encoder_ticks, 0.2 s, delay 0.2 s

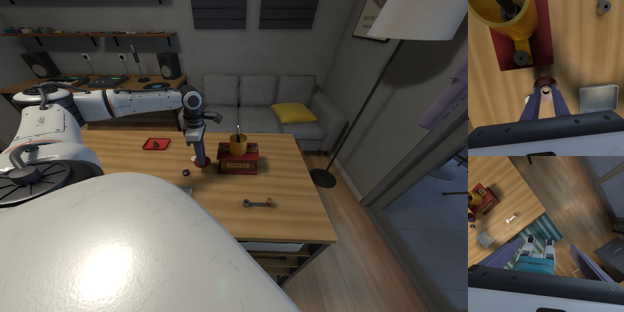R joints 153 10 -116 75 -29 100 -124, 370 -40 435, 0 0 -100, 0 -100 0, 128. L joints 81 92 -87 106 88 -84 -29, 353 499 63, 0 0 -100, -69 -73 0, 27. Torso joints 391. Base. Head 47 42. Camera 127 61 507, 51 54 -67, 73 -68 0
3789,2161,733,2906,1720,3181,635,128,2964,3097,1058,3256,3053,1098,1715,27,391,0,0,2048,2583,2525

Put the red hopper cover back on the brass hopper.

3789,2161,732,2907,1720,3180,635,128,3027,3036,1156,3227,3089,938,1746,0,391,0,0,2048,2583,2525
